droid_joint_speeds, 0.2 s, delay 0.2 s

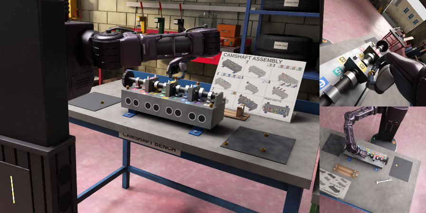R joints 99 52 -103 75 132 -75 -76, 519 -220 164, 0 0 -100, -3 100 0, 4, tips 15 26 91, 16 48 92, 6 38 53, -8 36 47, -18 35 43. Torso joints 642. Base. Camera -676 -611 445, 89 34 -31, 37 -93 5

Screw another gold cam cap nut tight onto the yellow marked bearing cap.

[0.09, 0.24, -0.07, 0.41, -0.22, 0.53, 0.82, 1.00, 0.000, 0.010, -0.005, 0.001, -0.005, -0.005, 0.000, 0.000, 0.000, 0.000, 0.000, 0.000, 0.000, 0.000, 0.000, 0.000, 0.000, 0.000, 0.00]
